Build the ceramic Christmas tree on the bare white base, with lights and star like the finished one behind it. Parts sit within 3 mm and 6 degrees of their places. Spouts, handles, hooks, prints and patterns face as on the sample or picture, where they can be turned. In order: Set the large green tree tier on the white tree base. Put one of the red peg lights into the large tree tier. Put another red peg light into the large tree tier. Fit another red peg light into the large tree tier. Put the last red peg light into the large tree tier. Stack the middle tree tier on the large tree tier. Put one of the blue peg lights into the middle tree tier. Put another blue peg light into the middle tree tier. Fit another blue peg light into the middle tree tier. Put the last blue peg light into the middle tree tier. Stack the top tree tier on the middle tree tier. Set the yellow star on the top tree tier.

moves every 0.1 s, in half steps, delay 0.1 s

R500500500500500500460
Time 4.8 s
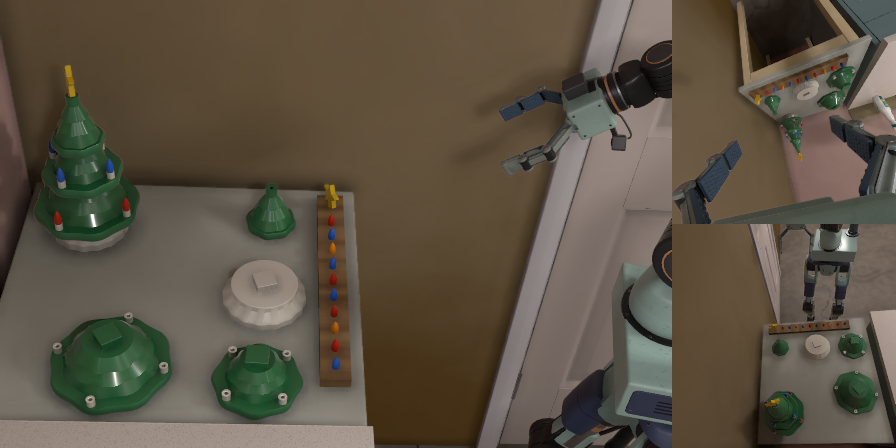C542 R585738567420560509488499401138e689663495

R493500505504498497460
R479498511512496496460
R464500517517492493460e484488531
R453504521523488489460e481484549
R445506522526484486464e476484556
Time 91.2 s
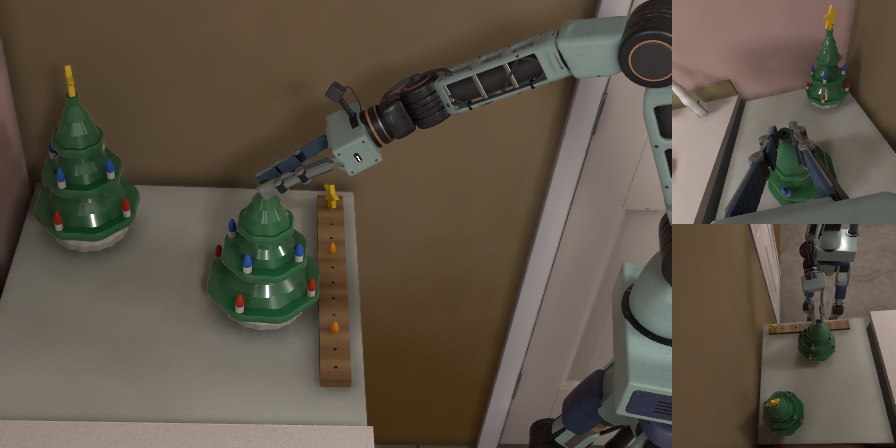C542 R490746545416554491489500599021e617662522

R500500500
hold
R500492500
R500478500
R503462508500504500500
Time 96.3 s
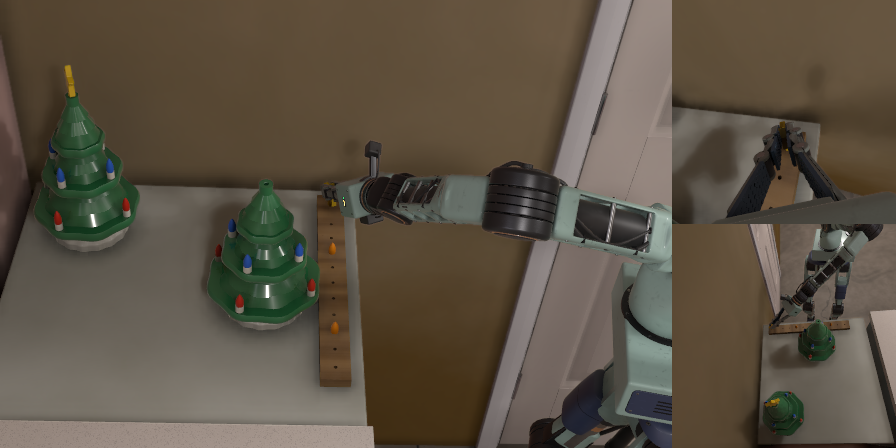C542 R518797603462557573589501545009e576704489

R497432492500502500500
R489422479500504500500
R483414468500504500500
R479414457500504500500
R474420451500504500500
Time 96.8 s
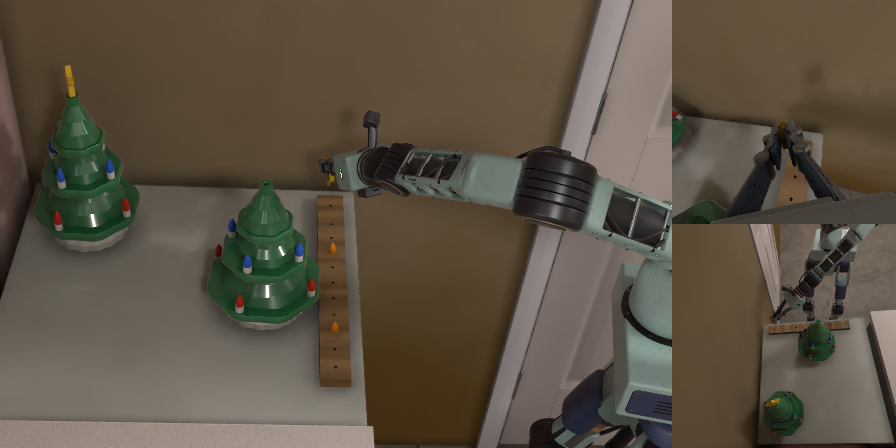C542 R515776596464558573590501543009e585694481

R469422444502504500500e531492453
R469428440502504500500
R468430436500504500500
R468434434500504500500
R466438432502504500500
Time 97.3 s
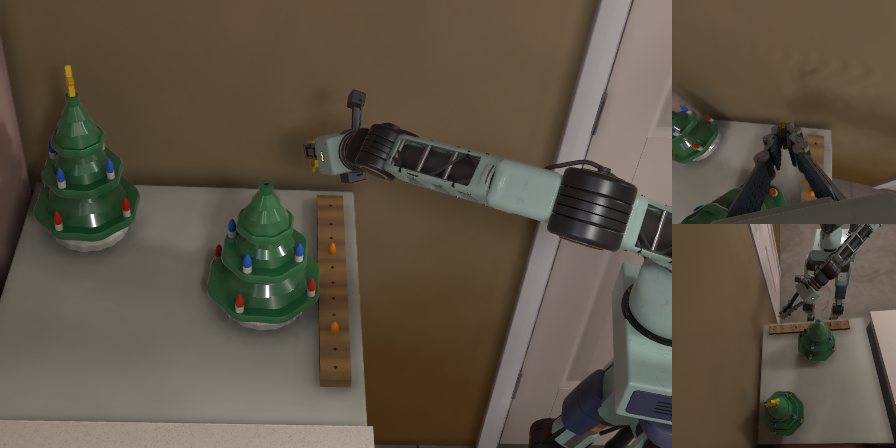C542 R507755579467558574592501540009e593692470

R465442430502504500500
R463442427
R463444427500504500500
R462448425
R463454427500504500500
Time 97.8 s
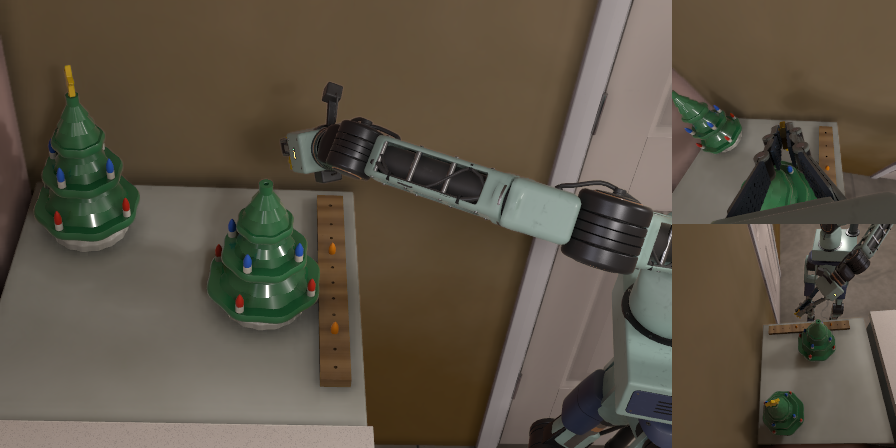C542 R497740559470558576593501536009e595695464

R463460429500504500500
R468472438500504500500
R477488455500504500500
R484498472
R492502487500502500500
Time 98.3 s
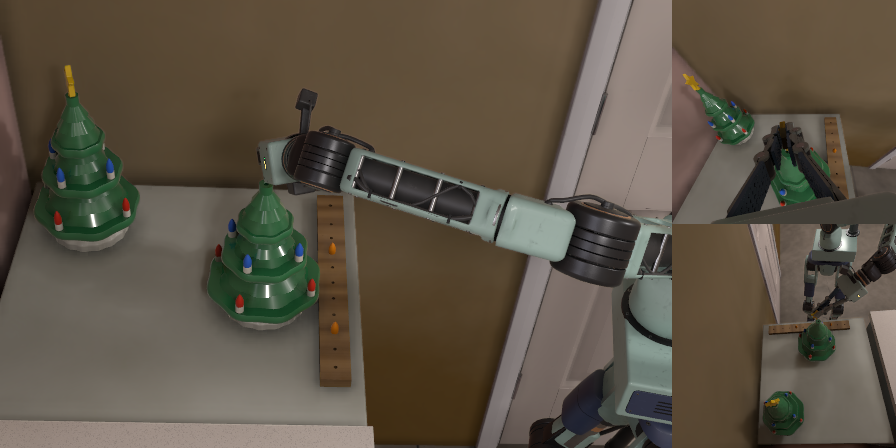C542 R489733544473558577594501533009e592699464

hold
hold
hold
R498502500
R498504500500498500500
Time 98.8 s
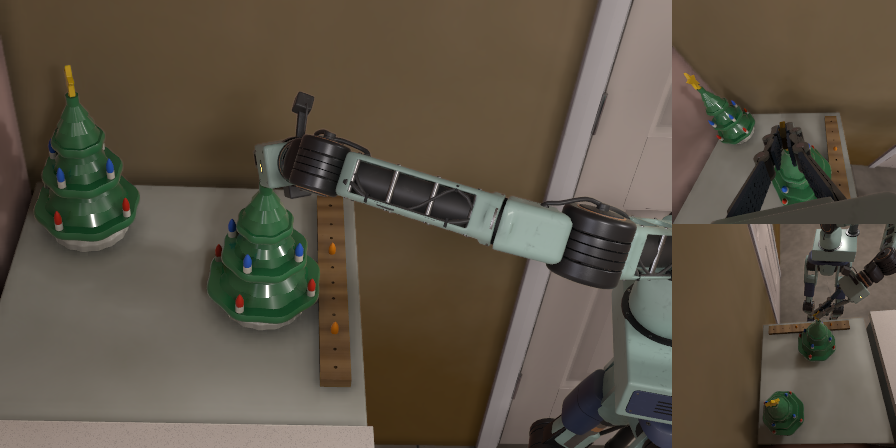C542 R489733543473558577595501532009e592700464

R500508500
R500510500
R500510498
R500512500
R500512500
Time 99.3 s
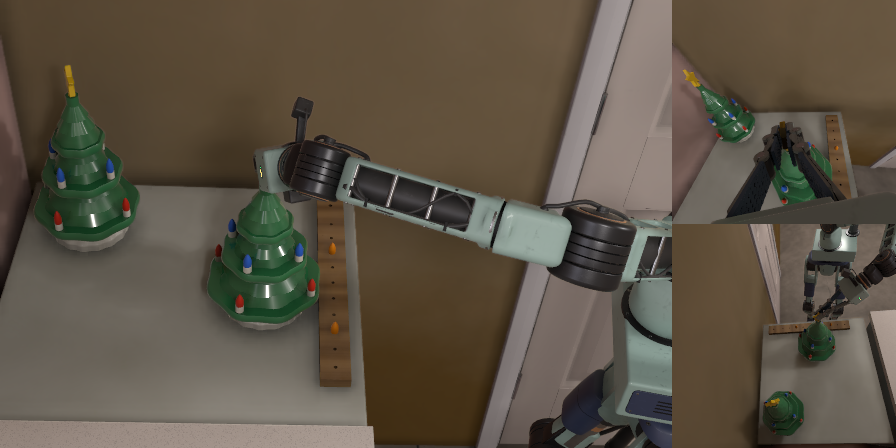C542 R489736543473558577594501533009e592700463

R500512500
R500510500
R500508500
hold
hold
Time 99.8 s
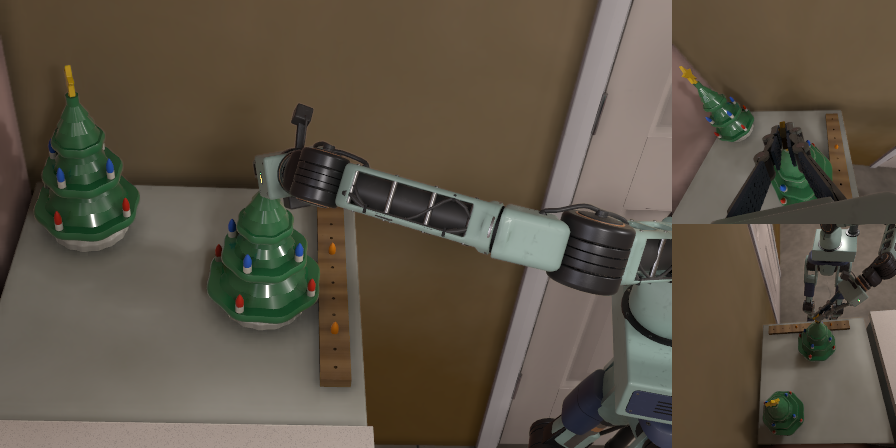C542 R489738543473558577594501533009e592701463

hold
R500500500500500500510
hold
hold
hold
R500494500
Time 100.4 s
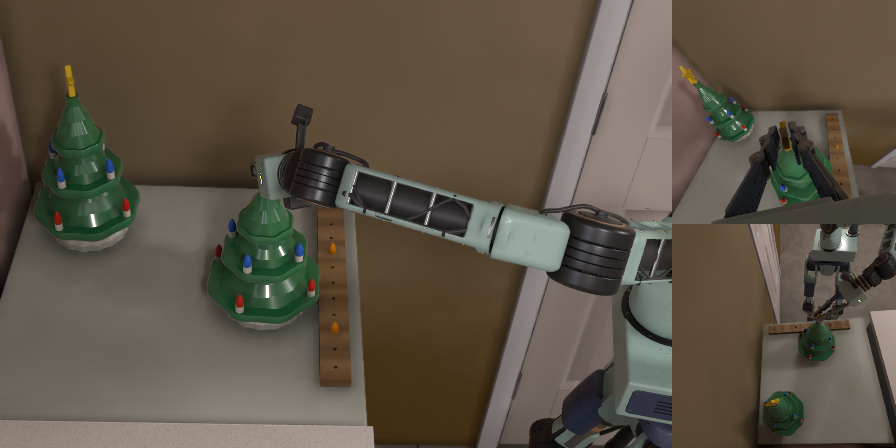C542 R489738543473558577594501533020e592701462

R500482498
R503466493
R506454485
R513450468
R520456446
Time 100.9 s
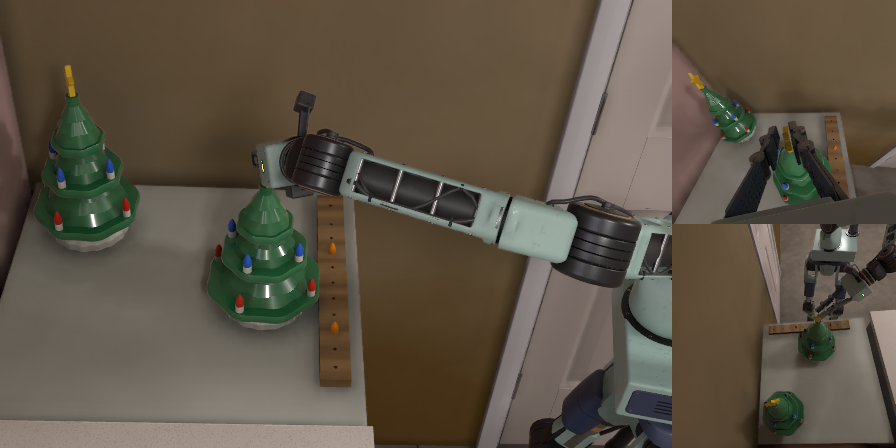C542 R490729540473558577594501533020e594697463

R522470434
R523486436e528504470
R519500449
R512508462500500500500
R507508481
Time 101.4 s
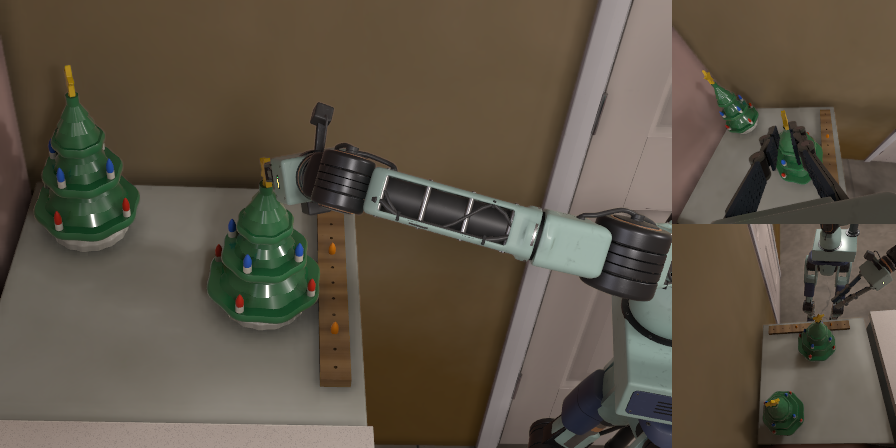C542 R496725524472558577594501534020e601697456

R503504493
hold
hold
hold
hold
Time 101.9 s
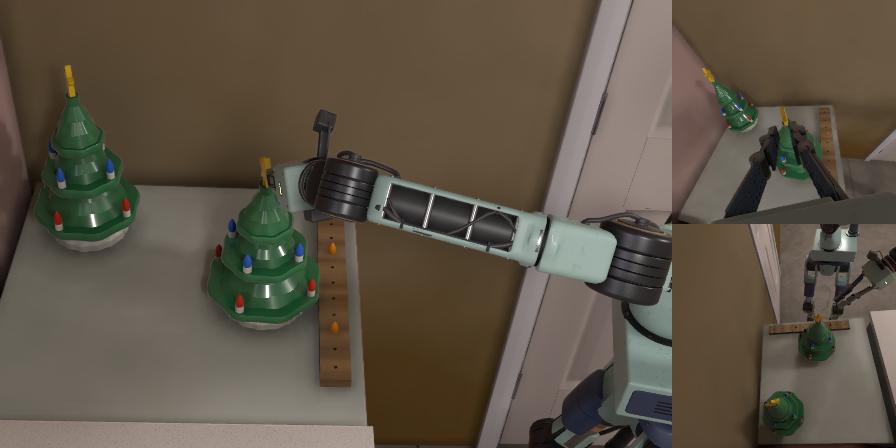C542 R496726523472558577594501533020e602697455

hold
hold
hold
hold
hold
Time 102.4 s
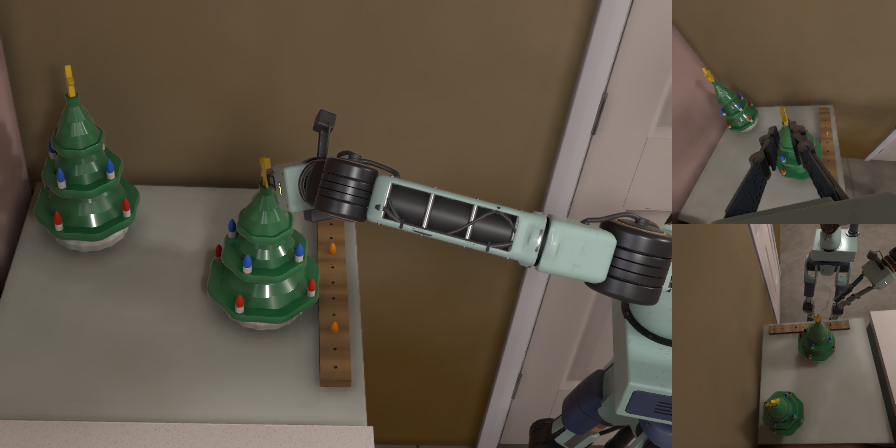C542 R496726523472558577594501533020e601697455

done
